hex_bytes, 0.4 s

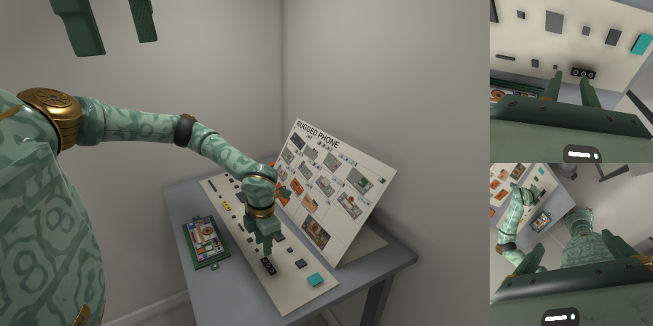R -120 6 278, 0 100 0, -5 0 -100, 110. L 4 540 484, -1 100 0, 42 0 -91, 35. Base. Camera 603, -4 50 87, 100 8 0

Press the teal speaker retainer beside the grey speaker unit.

800800800800800800000A87B9C7FC7FD7FB7DBAE8800800800
